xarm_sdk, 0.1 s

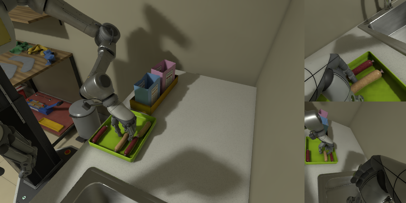R 579 -240 271, 0 0 -100, 70 71 0, 31, tips 15 27 134, 25 74 136, 6 74 135, -11 75 132. L 615 88 20, 0 -10 -100, -100 2 -1, 18, tips 15 -27 134, 17 -75 136, 7 -47 81, -11 -44 71. Base. Camera 929 -298 607, -33 69 -64, 91 42 -1
right.set_servo_cartesian([579.3, -239.7, 271.0, -179.9, 0.2, 135.3])
right.set_gripper_position(252)
right.move_thumb(14.7, 27.2, 134.1)
right.move_index(24.6, 74.4, 135.7)
right.move_middle(6.4, 74.1, 135.0)
right.move_ring(-11.4, 74.8, 131.5)
left.set_servo_cartesian([615.1, 87.6, 19.9, -179.7, -5.6, -90.9])
left.set_gripper_position(147)
left.move_thumb(14.7, -26.9, 134.1)
left.move_index(16.6, -74.6, 135.5)
left.move_middle(7.0, -47.4, 80.5)
left.move_ring(-11.1, -43.8, 71.3)
base.move(0.0, 0.0, 0.0)

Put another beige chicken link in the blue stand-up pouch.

right.set_servo_cartesian([579.2, -239.6, 271.2, -179.9, 0.3, 135.3])
right.move_thumb(14.5, 27.6, 134.1)
right.move_index(24.6, 74.4, 135.6)
right.move_middle(6.4, 73.7, 135.0)
right.move_ring(-11.4, 74.3, 131.5)
left.set_servo_cartesian([614.8, 87.3, 19.9, -179.7, -5.7, -90.9])
left.move_thumb(15.0, -26.8, 134.1)
left.move_index(16.5, -74.8, 135.5)
left.move_middle(6.9, -47.5, 80.5)
left.move_ring(-11.1, -43.8, 71.4)
base.move(0.0, 0.1, 0.0)
